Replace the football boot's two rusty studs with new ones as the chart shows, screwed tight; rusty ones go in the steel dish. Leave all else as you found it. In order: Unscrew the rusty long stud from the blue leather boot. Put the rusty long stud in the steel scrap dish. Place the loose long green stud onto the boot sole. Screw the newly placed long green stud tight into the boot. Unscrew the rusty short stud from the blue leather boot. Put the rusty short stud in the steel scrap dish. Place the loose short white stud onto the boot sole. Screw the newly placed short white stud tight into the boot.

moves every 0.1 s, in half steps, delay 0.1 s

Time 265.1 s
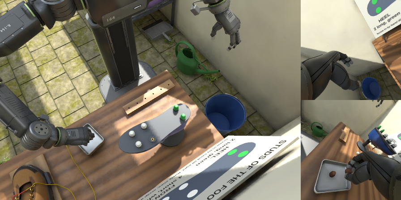C564 R430696308500600501596500529010t513528604i520552605m505550604r491536547l482535542e363624350 L555644376500600500424500565053t513493604i520428606m505428605r492466555l482467550e576584457

R500502502t502514495i498490496
Rt501514496m500496499
Rt501514495
Rt501516494i498489496m500495498
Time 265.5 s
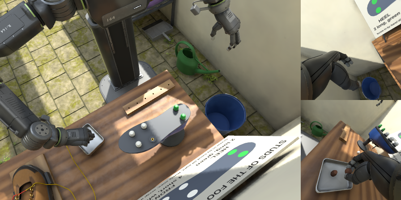C564 R429698308500600501596500528011t513527604i520552605m506551605r491536547l482535542e363625350 L555644376500600500424500565053t513493604i520428606m505428605r492466555l482467550e576584457

Rt502516495
hold
R502498502t502517494
Rt502516494
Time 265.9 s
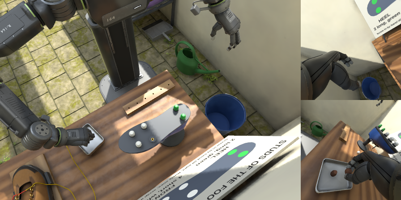C564 R429698308500600501596500528011t513527604i520551605m506550605r491536547l482535542e363625350 L555644376500600500424500565053t513493604i520428606m505428605r492466555l482467550e576584457

R502498502
Rt502515495
hold
hold
R500518502
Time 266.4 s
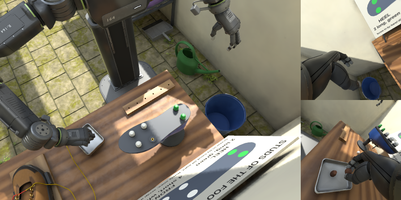C564 R430698308500600501596500528011t513527604i520551605m506550605r491536547l482535542e363625349 L555644376500600500424500565053t513493604i520428606m505428605r492466555l482467550e576584457

R498538502
R498548502
R498546502e515504487
R500538504e515502487
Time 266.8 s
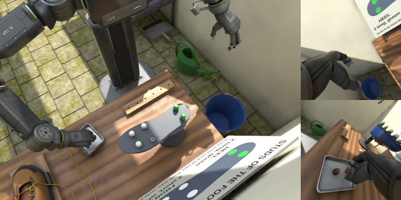C564 R429704308500600501596499528011t513527604i520551605m506550605r491536547l482535542e365626348 L555644376500600500424500565053t513493604i520428606m505428605r492466555l482467550e576584457

R500528502e511502491
R500520502e509510493
R500514502t501512496i498492497m500497499e508506495
Rt500504499i499497499m500499500
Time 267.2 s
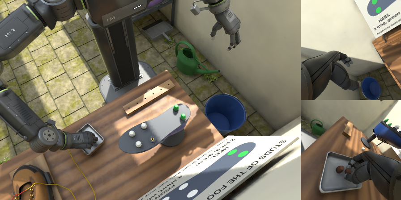C564 R429709308500600501596499528011t513527604i520551605m506550605r491536547l482535542e367627346 L555644376500600500424500565053t513493604i520428606m505428605r492466555l482467550e576584457

Rt500499500i500501500m500501500
R500500502t500499500i500501500m500501500
Rt500499500i500502500m500502500
Rt500498500i500502500m500502500
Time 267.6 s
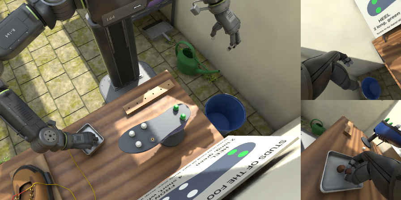C564 R429710308500600501596500528015t513525605i520553605m506552605r491536547l482535542e367627346 L555644376500600500424500565053t513493604i520428606m505428605r492466555l482467550e576584456

Rt500496500i500504500m500504500
hold
Ri500502500m500503500r500499504l500499503
Rr500499503l500499502
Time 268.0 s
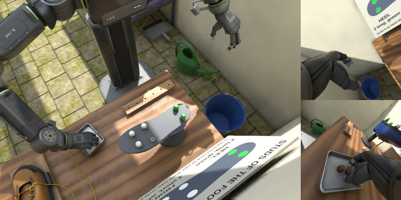C564 R429710308500600501596500528022t513522605i520557605m506556605r491536547l482535542e367627346 L555644376500600500424500565053t513493604i520428606m505428605r492466555l482467550e576584456

Rr500498506l501498505
Rr500500503l500499502
Rr500501503l501498503
Rr500500502l501499502
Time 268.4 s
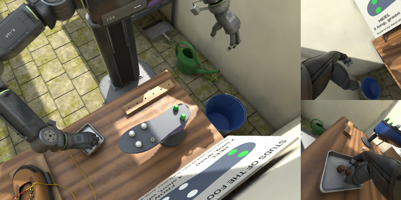C564 R429710308500600501596500528023t513521604i520557605m506557605r491535552l482533547e367627346 L555644376500600500424500565053t513493604i520428606m505428605r492466555l482467550e576584456

Rr500500502l501499502
hold
Rr500500501l500500501
R500494502r500499501
R500486502
R500472502l500501501
R500458502
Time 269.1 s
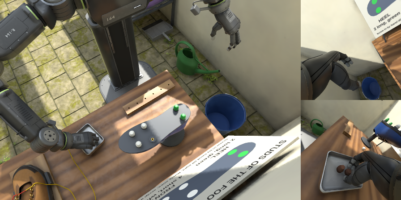C564 R429710308500600501596500528023t513521604i520557605m506557605r491534555l482532549e367627346 L555644376500600500424500565053t513493604i520428606m505428605r492466555l482467550e576584456

R515454507494498499500t500499500i500501500m500501500
R542458516484496495500
R570468524473492492500
R593480530465490489500
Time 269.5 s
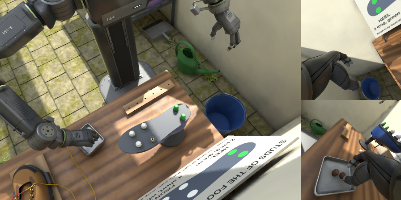C564 R431704308501600499596500529024t513521604i520557605m506557605r491534555l482533550e365625348 L555644376500600500424500565053t513493604i520428606m505428605r492466555l482467550e576584456

R605488533463488485500
R610496534462488483500
R608500534462488483500e537502468
R607506532462488483500
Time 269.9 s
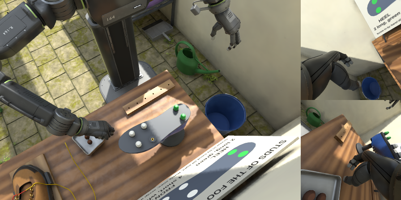C564 R449701313508597476594501535025t513520604i520558605m506558605r491534555l482533550e367625346 L555644376500600500424500565053t513493604i520428606m505428605r492466555l482467550e576584456

R603508531464488483500
R597510527468490483500
R581514525472490484500
R564516516477492486500
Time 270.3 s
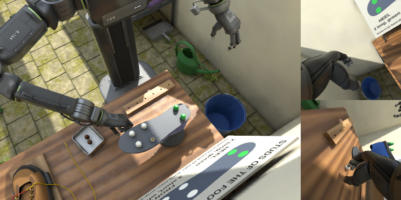C564 R467702316518589458591500541025t513520604i520558605m506558605r491534555l482533550e375627340 L555644376500600500424500565053t513493604i520428606m505428605r492466555l482467550e576584457

R541516510483494491500
R522510504
R508506501496500498500
hold
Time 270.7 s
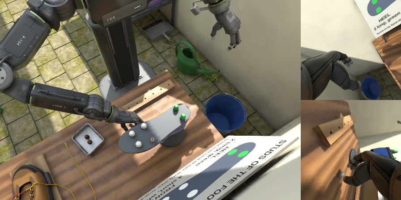C564 R476704318525582449590500544025t513520604i520558605m506558605r491534555l482533550e380633338 L555644376500600500424500565053t513493604i520428606m505428605r492466555l482467550e576584457

hold
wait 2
R498498502
R502508496
R507522483
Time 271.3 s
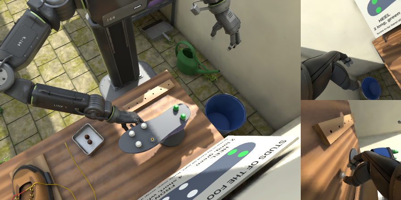C564 R476705318525582449590500544025t513520604i520558605m506558605r491534555l482533550e380634338 L555644376500600500424500565053t513493604i520428606m505428605r492466555l482467550e576584457

R512532477
R510532477
R509526485
R505516489
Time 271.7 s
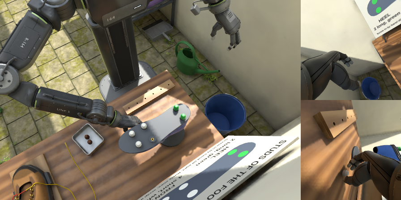C564 R478709315525582449590500544025t513520604i520558605m506558605r491534555l482533550e383635337 L555644376500600500424500565053t513493604i520428606m505428605r492466555l482467550e576584457

R502510496
hold
hold
hold
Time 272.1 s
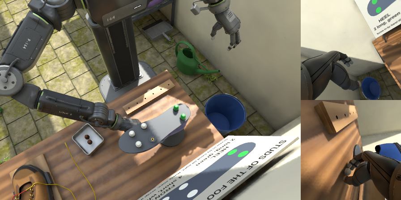C564 R478711313525582449590500544025t513520604i520558605m506558605r491534555l482533550e385636336 L555644377500600500424500565053t513493604i520428606m505428605r492466555l482467550e576584457

Rt500505500i500496500m500495500
hold
Rt500505500m500495500
Rt500504500i500496500m500496500
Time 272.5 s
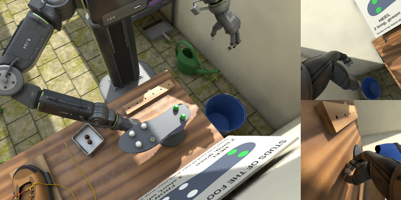C564 R479711313526582449590499544018t513524605i519556605m506554605r491534555l482533550e385636336 L556644377500600500424500565053t513493604i520428606m505428605r492466555l482467550e576584457

R498502500i501496500
Rt500501500i501499500m500499500
Rt500507498i500497499m499497499r500500499l500500499
Rt501513495i499494498m499494497r500500497l501500498
